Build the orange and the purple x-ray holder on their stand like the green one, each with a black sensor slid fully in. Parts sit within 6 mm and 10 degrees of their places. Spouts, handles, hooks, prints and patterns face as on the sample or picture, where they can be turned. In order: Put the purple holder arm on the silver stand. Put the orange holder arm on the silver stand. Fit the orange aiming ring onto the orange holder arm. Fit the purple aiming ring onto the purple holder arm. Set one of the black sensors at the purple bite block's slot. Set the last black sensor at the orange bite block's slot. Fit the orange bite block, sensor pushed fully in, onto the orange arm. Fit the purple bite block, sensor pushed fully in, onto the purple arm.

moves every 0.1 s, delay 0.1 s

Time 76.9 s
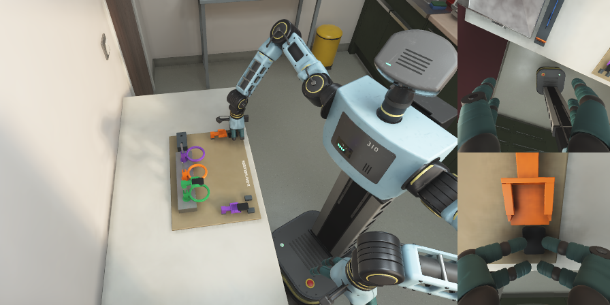C552 R513768488500600500485500599014t519486608i519516608m481512606r481489606e558657514 L567680295500600500448500585112t519566631i519434631m481434631r481566631e642639287

Rt500498502i500501502
Rt500492502i500508502m500508502r500491502
Rt500485504i500515504m500514504r500486504
Rt500483505i500517505
Rt500484505i500510503
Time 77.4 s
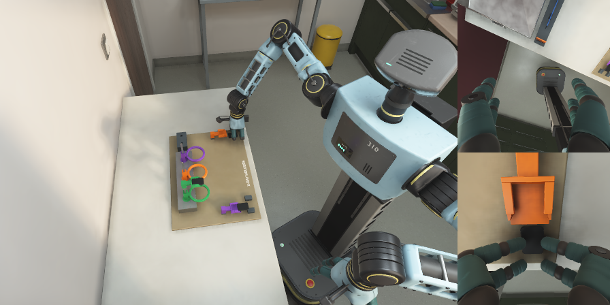C552 R513768488499600500485500599023t519481609i519519609m481520609r481480610e558657514 L567680295500600500448500585112t519566631i519434631m481434631r481566631e642639287

Rt500496501i500504501
Rt500499500i500500499
Ri500499500
Ri500500501
R501499500i500501500
Rt500500499
R502497500
R503491500t500500499
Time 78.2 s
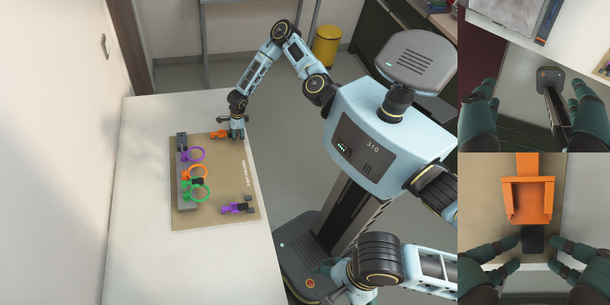C552 R513768488499600500485500599040t519472612i519528612m481528612r481472612e558657514 L567680295500600500448500585112t519566631i519434631m481434631r481566631e642639287

R504485500t500499500
R507490501
R509498501
R508503501
hold
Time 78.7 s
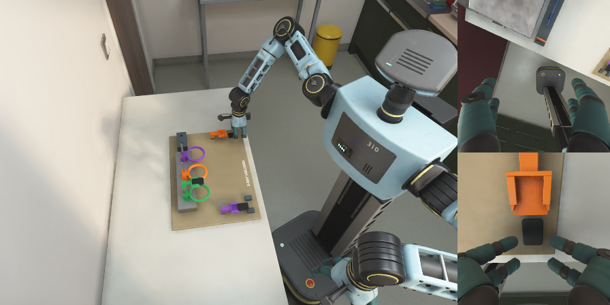C552 R515765488499600500485500599039t519472612i519528612m481528612r481472612e560654515 L567680295500600500448500585112t519566631i519434631m481434631r481566631e642639287

hold
hold
hold
R501506499500499499500t500509497i500491497m500491497r500509497
R501511498
R501512498t500509497i500491497m500491497
